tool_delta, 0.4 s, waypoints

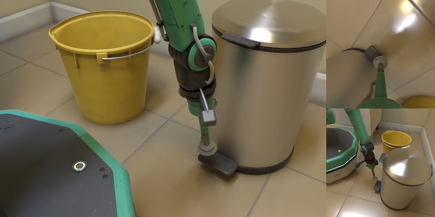R 101 517 549, 19 98 12, -96 21 -18, 40. Camera 616, 0 59 81, 100 0 0

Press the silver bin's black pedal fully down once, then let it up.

R499497504501500500500
